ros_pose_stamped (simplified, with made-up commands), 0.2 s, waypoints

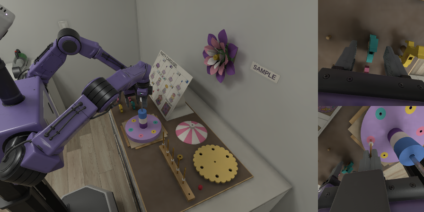R 558 45 140, 0 0 -100, -54 -84 0, 5. L 536 196 51, 0 0 -100, -100 8 0, 57. Camera 280 -687 755, 35 70 -63, 89 -45 -1
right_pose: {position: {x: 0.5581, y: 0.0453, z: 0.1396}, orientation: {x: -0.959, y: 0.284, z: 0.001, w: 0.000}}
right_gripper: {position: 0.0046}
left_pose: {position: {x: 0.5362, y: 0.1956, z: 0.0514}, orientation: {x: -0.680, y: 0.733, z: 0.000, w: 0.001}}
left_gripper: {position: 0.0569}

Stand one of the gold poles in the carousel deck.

right_pose: {position: {x: 0.5578, y: 0.0454, z: 0.1398}, orientation: {x: -0.958, y: 0.288, z: 0.001, w: 0.000}}
right_gripper: {position: 0.0000}
left_pose: {position: {x: 0.5361, y: 0.1955, z: 0.0515}, orientation: {x: -0.680, y: 0.733, z: 0.000, w: 0.001}}
